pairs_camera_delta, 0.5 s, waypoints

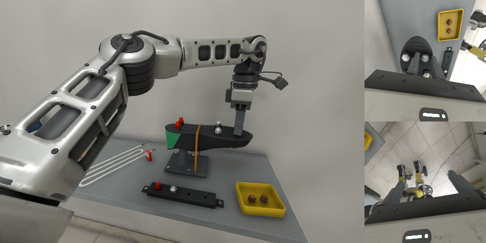R 371 25 -34, 0 93 36, 81 21 -55, 110. L 166 20 453, 0 93 36, -43 32 -84, 27. Base. Head 36 21. Camera 354, 0 -93 -36

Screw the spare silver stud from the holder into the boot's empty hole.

R: position x=+0 y=+0 z=+0 | L: position x=+0 y=+0 z=+0 rotation rx=+0.0 ry=-0.1 rz=+0.0 grip=-27 | base forward=+0 left=+0 turn_left=+0.0
